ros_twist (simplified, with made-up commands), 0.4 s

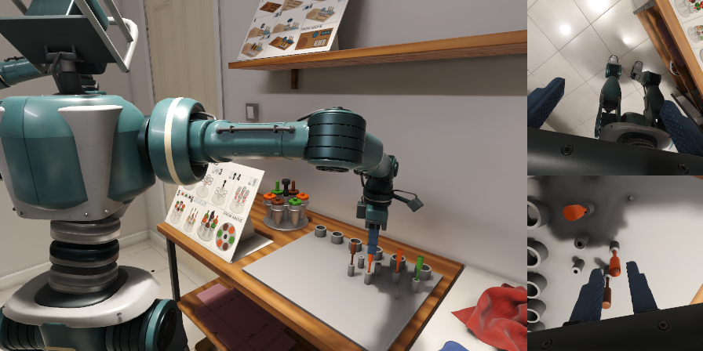R 147 -648 124, 1 1 -100, -97 25 -1, 27. L 309 170 389, 0 0 -100, 0 -100 0, 110. Base. Camera -552 -432 511, 96 8 -28, 8 -100 -1

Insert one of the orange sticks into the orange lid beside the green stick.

right_twist: {linear: {x: 0.000, y: -0.001, z: -0.049}, angular: {x: 0.00, y: -0.01, z: 0.00}}
right_gripper: {position: 0.027}
left_twist: {linear: {x: 0.000, y: 0.000, z: 0.000}, angular: {x: 0.00, y: 0.00, z: 0.00}}
left_gripper: {position: 0.110}
cmd_vel: {linear: {x: 0.000, y: 0.000}, angular: {z: 0.000}}
